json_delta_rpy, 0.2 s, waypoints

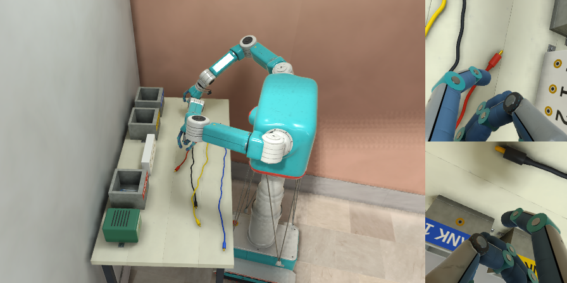R 551 -322 102, 52 4 -85, 12 99 12, 0, tips 0 23 80, 17 0 123, 0 -6 96, -17 0 123. L 458 64 119, 14 53 -84, 22 81 55, 0, tips 0 -23 80, 17 0 123, 0 6 96, -17 0 123. Base. Camera 59 1332 1373, 15 -72 -67, -97 -23 3

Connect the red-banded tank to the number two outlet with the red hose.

{"right": {"position": {"x": -26.8, "y": -28.5, "z": -1.8}, "rotation": {"roll": -25.6, "pitch": 15.6, "yaw": 12.0}, "thumb": {"thumb_x": 0.0, "thumb_y": 0.3, "thumb_z": 5.4}, "index": {"index_x": -0.2, "index_y": 0.0, "index_z": 0.0}, "middle": {"middle_x": 0.0, "middle_y": -8.2, "middle_z": -12.5}, "ring": {"ring_x": 0.2, "ring_y": 0.0, "ring_z": 0.0}}, "left": {"position": {"x": -0.4, "y": 0.0, "z": 0.4}, "thumb": {"thumb_x": 0.0, "thumb_y": -0.1, "thumb_z": 5.1}, "index": {"index_x": -0.1, "index_y": 0.0, "index_z": 0.3}, "middle": {"middle_x": 0.0, "middle_y": 8.1, "middle_z": -13.3}, "ring": {"ring_x": 0.1, "ring_y": 0.0, "ring_z": 0.3}}, "base": {"forward": -0.6, "left": 0.0, "turn_left": 0.0}}
